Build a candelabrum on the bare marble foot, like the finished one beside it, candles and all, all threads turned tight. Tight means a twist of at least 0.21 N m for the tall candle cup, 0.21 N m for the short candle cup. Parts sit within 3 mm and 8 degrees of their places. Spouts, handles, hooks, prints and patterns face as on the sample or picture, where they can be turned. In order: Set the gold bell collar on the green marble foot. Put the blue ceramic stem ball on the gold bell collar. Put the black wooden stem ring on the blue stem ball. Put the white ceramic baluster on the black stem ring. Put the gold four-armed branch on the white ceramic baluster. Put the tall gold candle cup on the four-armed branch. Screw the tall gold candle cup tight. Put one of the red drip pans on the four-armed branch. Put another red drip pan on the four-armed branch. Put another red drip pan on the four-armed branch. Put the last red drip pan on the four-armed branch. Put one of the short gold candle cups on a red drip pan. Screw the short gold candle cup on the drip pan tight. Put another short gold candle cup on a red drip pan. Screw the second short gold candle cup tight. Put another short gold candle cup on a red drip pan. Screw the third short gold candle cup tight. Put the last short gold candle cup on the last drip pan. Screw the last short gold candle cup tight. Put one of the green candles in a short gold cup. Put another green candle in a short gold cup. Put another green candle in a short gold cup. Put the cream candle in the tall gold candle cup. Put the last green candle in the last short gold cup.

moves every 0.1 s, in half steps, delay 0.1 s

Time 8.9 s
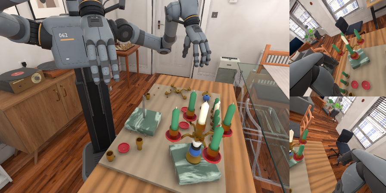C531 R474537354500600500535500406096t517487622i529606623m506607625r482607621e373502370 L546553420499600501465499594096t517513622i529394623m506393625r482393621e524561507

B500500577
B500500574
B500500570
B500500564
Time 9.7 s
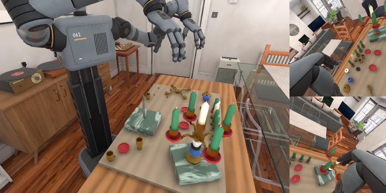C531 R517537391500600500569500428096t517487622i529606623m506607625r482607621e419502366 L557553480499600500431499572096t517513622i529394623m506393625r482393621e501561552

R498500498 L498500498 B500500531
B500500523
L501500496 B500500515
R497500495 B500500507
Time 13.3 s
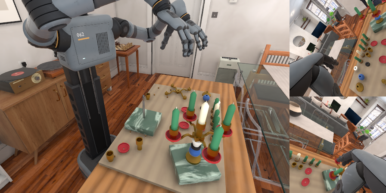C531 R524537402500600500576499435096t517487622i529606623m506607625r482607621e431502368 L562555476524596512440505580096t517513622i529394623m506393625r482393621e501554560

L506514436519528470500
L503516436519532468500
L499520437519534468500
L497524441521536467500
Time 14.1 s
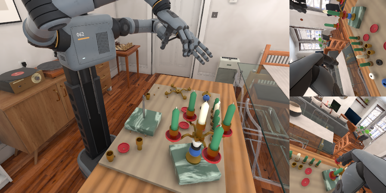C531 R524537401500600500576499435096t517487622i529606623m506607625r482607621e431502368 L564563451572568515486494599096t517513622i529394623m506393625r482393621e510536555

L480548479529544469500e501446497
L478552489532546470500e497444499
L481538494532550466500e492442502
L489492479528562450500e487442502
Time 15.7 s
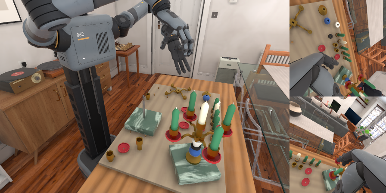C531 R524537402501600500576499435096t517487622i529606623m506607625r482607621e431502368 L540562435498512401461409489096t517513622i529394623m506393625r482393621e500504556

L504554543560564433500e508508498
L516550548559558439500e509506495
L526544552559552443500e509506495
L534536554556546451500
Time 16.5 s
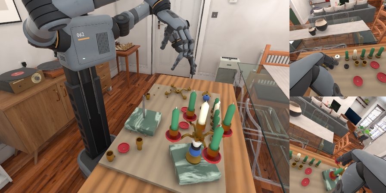C531 R524537401500600500576500435096t517487622i529606623m506607625r482607621e431503368 L548583458482592466402482503096t517513622i529394623m506393625r482393621e503507555

L533500535533518476500
L529498530527514482500
L521498523520510487500
L514498515515506490500
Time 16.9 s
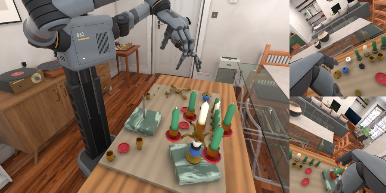C531 R524537401500600500576500435096t517487622i529606623m506607625r482607621e431503368 L556584467496600493401497516096t517513622i529394623m506393625r482393621e504507554

L509498509509504495500
hold
hold
hold
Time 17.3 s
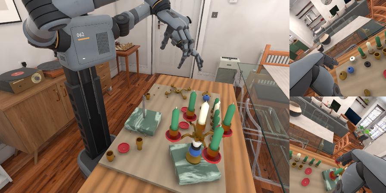C531 R524537401500600500576500435096t517487622i529606623m506607625r482607621e431503368 L559584470500600500402500519096t517513622i529394623m506393625r482393621e504507554

Lm500502500
Lm500519499r501511501
Lm500544486r504542495
Li500501500m500556464r505563468
Lm500543457r504553450
Lm500520468r501526456
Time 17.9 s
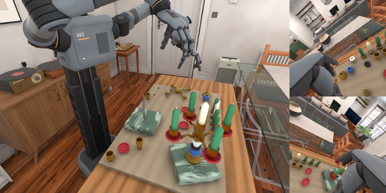C531 R524537401500600500576500435096t517487622i529606623m506607625r482607621e431503368 L558584470500600500402500519081t517513622i529394624m506436611r486435615e504507554

hold
Lm500502493r500501493
Li500501501m500500495r500499494
L511512503496496500500t500494502i499511502
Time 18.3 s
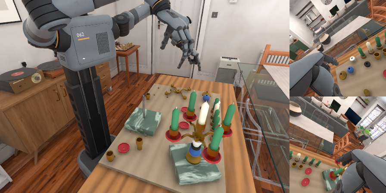C531 R524537401500600500576500435096t517487622i529606623m506607625r482607621e431503368 L558584470500600500402500519071t517513622i529395624m506456579r487460571e504507554

L530528510487488502500t500489502i499517500r500499497
L550548515480482506500t500488502i499514499
L567562517476476506500t500489500i499510493
L573568519472474503500t500490494i500510486
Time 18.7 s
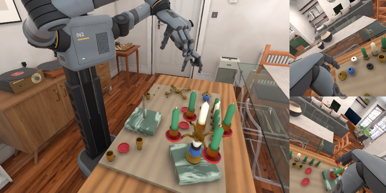C531 R524537401501600500576499435096t517487622i529606623m506607625r482607621e431503368 L564590471498600492401499511054t517503624i527411624m506456575r487459567e506508553

L573570519470474502500t500491491i500504493
L572570522471474501500t500490486i500503493
L572570522470472499500t500493496i500502500
L565568518472474498500t500488501i499513495m500500497r500500498
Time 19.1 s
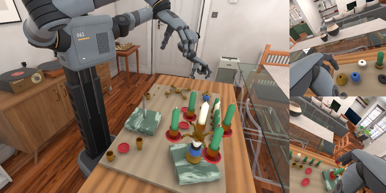C531 R524537401501600500576499435096t517487622i529606623m506607625r482607621e431503368 L580605475499596471400497492037t517490616i527419614m506456575r487459567e511514550

L558568517476478497500t500499497i500501498m500501500r500501500
L542560512482484496500t500496497i500503499m500500499r500500499
L523548506490490498500t500504495i501494500m500500502r500500501
L510528502t500503497m500500501
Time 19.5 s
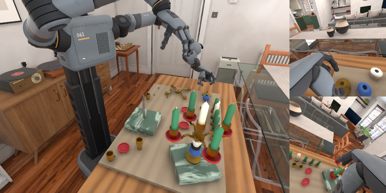C531 R524537402500600500576499435096t517487622i529606623m506607625r482607621e431503368 L593619478506589455403495477027t517484612i527424611m506456574r487460566e517523545

L502510499499498498500
hold
hold
L500504500
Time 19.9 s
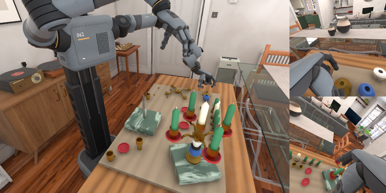C531 R524537401500600500576500435096t517487622i529606623m506607625r482607621e431503368 L594623478508588453403495475031t517486609i527421611m506456575r487460567e518526544

L503526501
L504546500
L502554499
L502550499
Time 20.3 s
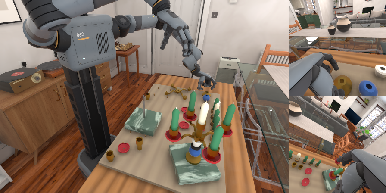C531 R524537402500600500576499435096t517487622i529606623m506607625r482607621e431503368 L594629478508588453403495475031t517486609i527421611m506456575r487460567e519529542

L502534499e510516484
L500516500e507506487
Le501504497
hold
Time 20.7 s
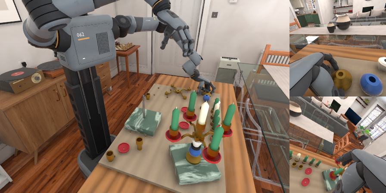C531 R524537402500600500576499435096t517487622i529606623m506607625r482607621e431503368 L595636478508588453403495475032t518487609i527421611m506456575r487460567e521533539

Lt499500501
hold
Lt499497499i500503498
Lt499495499i500500499
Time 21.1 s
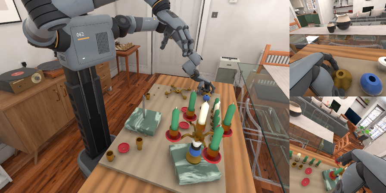C531 R524537402501600500576499435096t517487622i529606623m506607625r482607621e431502368 L595636478508588453403495475031t518486609i527421611m506456575r487460567e521533539

Li500505499m500500499
Lt500487498i499514497m500500497r500500497
Lt501479496i498522493
Lt502476494i498524491m500500497r500500497
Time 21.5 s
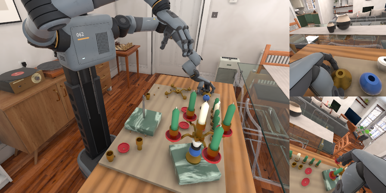C531 R524537401501600500576499435096t517487622i529606623m506607625r482607621e431502368 L594636478508588453403495475029t517485608i527422610m506456573r487460565e521533539

Lt502475493i498523489m500500497r500500497
Lm500500497r500500497
Lm500500497r500500497
Lm500500497r500500497
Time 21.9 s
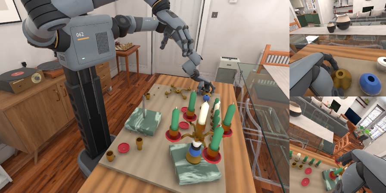C531 R524537401501600500576499435096t517487622i529606623m506607625r482607621e431502368 L594636478508588453403495475029t516484609i527422610m506456570r487460561e521533539

hold
Lm500500497r500499497
hold
Lt504476492m500500497
Lm500499498r500499499
hold
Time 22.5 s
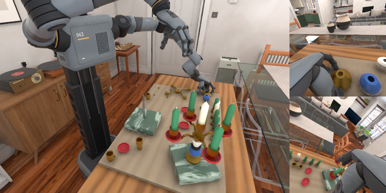C531 R524537401501600500576499435096t517487622i529606623m506607625r482607621e431502368 L594636478508588453403495475029t516484609i527422610m506456565r487459557e521533539

hold
L501502502
L500496500
L500490500
L500482500
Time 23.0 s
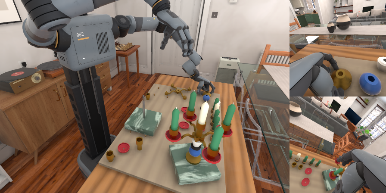C531 R524537401500600500576500435096t517487622i529606623m506607625r482607621e431502368 L594636478508588453403495474029t516484609i527422610m506455564r487458557e521533540

L499462498
L494444496
L474438484500510500500
L451442466500520500500
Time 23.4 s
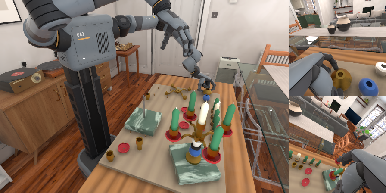C531 R524537402500600500576500435096t517487622i529606623m506607625r482607621e431502368 L594628478508588454403495474029t515484610i527422610m506455564r487458557e519528542

L431452452500528500500t506476491i498523490m500500499r500499500
L422460443498532501500
L418464441498532501500
L416464442500532500500
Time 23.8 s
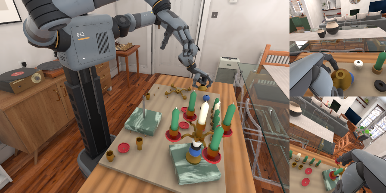C531 R524537402500600500576500435096t517487622i529606623m506607625r482607621e431502368 L580618468499588453400495493029t515484610i527422610m506455563r486457557e516521546

L416464442500534500500
L415464440500534500500
L418464441500532500500t507476490
L417464439498532501500
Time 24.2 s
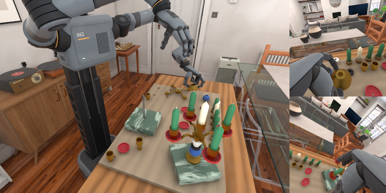C531 R524537401500600500576500435096t517487622i529606623m506607625r482607621e431502368 L562610455488588455402496518029t515484610i527422610m506455563r486457557e514517548

L416466442499534503500
L416464442501534502500
L418464441500532500500
L417464439500532500500e514498479
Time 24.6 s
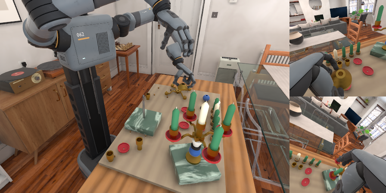C531 R524537401500600500576500435096t517487622i529606623m506607625r482607621e431502368 L543602442476588459409495542029t517483610i527421610m506455563r486457557e514516547

L417464439500532500500
L417464439500532500500
L416466442498534501500
L418464441498534501500
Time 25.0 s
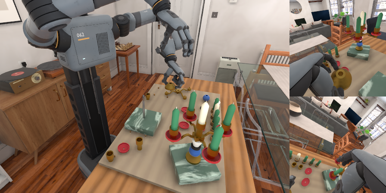C531 R524537401500600500576500435096t517487622i529606623m506607625r482607621e431503368 L525594429467588466422495562029t517483610i527421610m506455563r486457557e518517542

L418464441500532500500
L422468443500530500500
L440486457500522500500
L461502473500514500500
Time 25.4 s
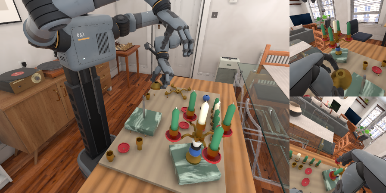C531 R524537402500600500576499435096t517487622i529606623m506607625r482607621e431503368 L507587416460588475440495580029t517483610i527421610m506455563r486457557e524519533

L483506489
L496502497498502501500
hold
hold
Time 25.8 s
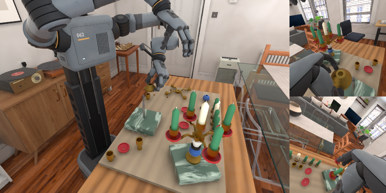C531 R524537401500600500576500435096t517487622i529606623m506607625r482607621e431503368 L502587413459588478445495583029t517483610i527421610m506455563r486457557e526521528

L478504489501500502500
L459508476504500503500e514502461
L464508478
L478506487503500501500
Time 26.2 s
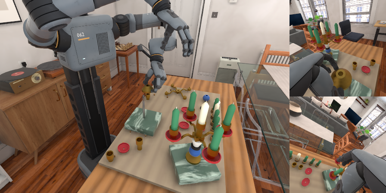C531 R524537402500600500576499435096t517487622i529606623m506607625r482607621e431502368 L498589410457588479445494583029t517483610i527421610m506455563r486457557e527522524

L486508494504500503500
L491506496
L495504498
hold
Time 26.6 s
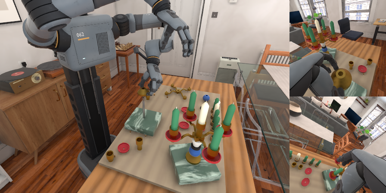C531 R524537401500600500576500435096t517487622i529606623m506607625r482607621e431502368 L494590408456588480445491583029t517483610i527421610m506455563r486457557e529523520

Lt507476489
hold
hold
L500500500
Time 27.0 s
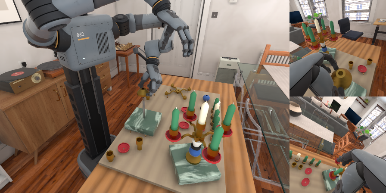C531 R524537401500600500576500435096t517487622i529606623m506607625r482607621e431502368 L494591408456588480445491583029t519483610i527421610m506455563r486457557e529523519

L501504497
L499508498
L500510500t503477490i498526489
L500510500
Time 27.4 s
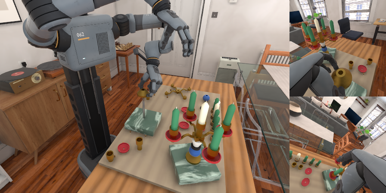C531 R524537401500600500576500435096t517487622i529606623m506607625r482607621e431502368 L494592408456588480445491583029t520483610i527420610m506455563r486457557e529524519

L500510500
L498510501
L498510501
L500510500
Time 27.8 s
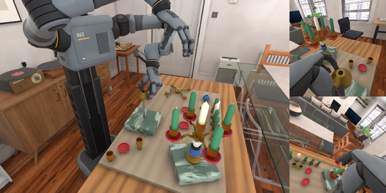C531 R524537401500600500576500435096t517487622i529606623m506607625r482607621e431502368 L494594408456588480445491583028t519483610i527420610m506455563r486457557e529525518

L500510500
L500510500
L498510501
L498512501
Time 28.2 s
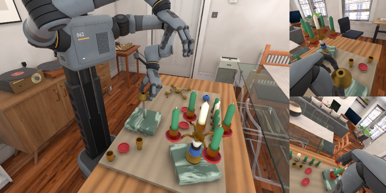C531 R524537401500600500576500435096t517487622i529606623m506607625r482607621e431502368 L494596408456588480445492583028t518482609i527420610m506455563r486457557e529526518

L497510499
L497510499
L497510499
L498510501
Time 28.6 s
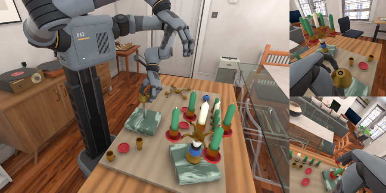C531 R524537402500600500576500435096t517487622i529606623m506607625r482607621e431502368 L494599408456588480445491583028t518482609i527420610m506455563r486457557e529528518

hold
hold
L499498498
hold
L499504498
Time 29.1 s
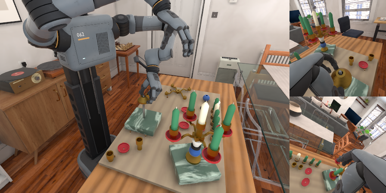C531 R524537402500600500576500435096t517487622i529606623m506607625r482607621e431502368 L494601408456588480445491583028t518482609i527420610m506455563r486457557e529528517

L499524498
L498544501
L498556501
L499562498
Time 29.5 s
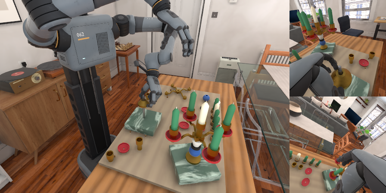C531 R524537402500600500576499435096t517487622i529606623m506607625r482607621e431502368 L494607408456588480445492583028t518482609i527420610m506455563r486457557e529531516

L499562498i498525491
L499560498
L499552498
L499540498
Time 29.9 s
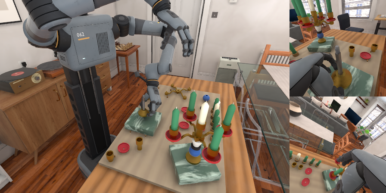C531 R524537402500600500576499435096t517487622i529606623m506607625r482607621e431502368 L494621408456588480445492583028t518482609i527420611m506455563r486457557e529539514

L499528498i498526490
L499518498
L499510498
hold
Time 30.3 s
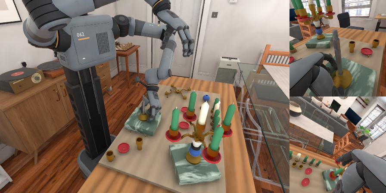C531 R524537402500600500576500435096t517487622i529606623m506607625r482607621e431502368 L494626408456588480446492583028t518482609i527420611m506455563r486457557e529543513

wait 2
L500500500t503484496i498518495
L500498500t501496499i500504499
L500496500t500501500i500499501
L498494501t500501500i500498503
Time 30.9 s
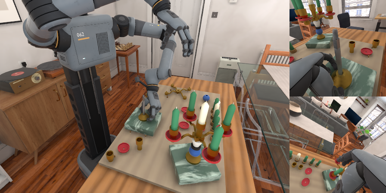C531 R524537401500600500576500435096t517487622i529606623m506607625r482607621e431502368 L494626408456588480445492583028t517483610i527421611m506455563r486457557e529543513

L498494501t500502500i500497504
L504492503t500503500i500497505
L518484513t500504500i500496505e503472514
L535476525500498500500t500506503i500498502m500501503r500501503e502458526
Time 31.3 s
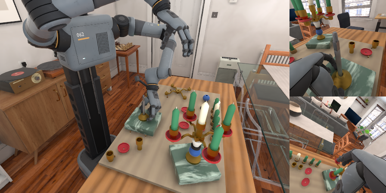C531 R524537401500600500576500435096t517487622i529606623m506607625r482607621e431502368 L494625408456588480445492583032t517485610i527418615m506455563r486457557e529542513

R501500502 L558476538498492501500t500504503i500501499m500500506r500502506
L574480548498484501500i500503496m500500506r500503507
L583484552499474498500t500500501m500500506r500502506
R498500501 L585490553499468498500i500501498m500500506r500501504
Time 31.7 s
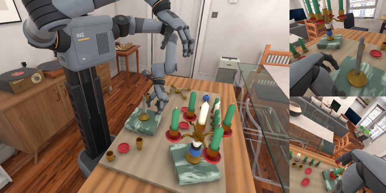C531 R524537401500600500576500435096t517487622i529606623m506607625r482607621e431503369 L506620416458588477440492580037t517490612i527417616m506456568r487459562e528533522

L590494553499468498500
L584494549499470498500m500500503
L551498530499480498500r500500501
L518500509
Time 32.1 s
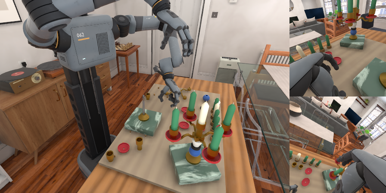C531 R524537402500600500576500435096t517487622i529606623m506607625r482607621e431503368 L525618427466588467423494563036t517489613i527418614m506456574r487460566e524529534

L500500500500500500500m500500501
hold
hold
L500500500
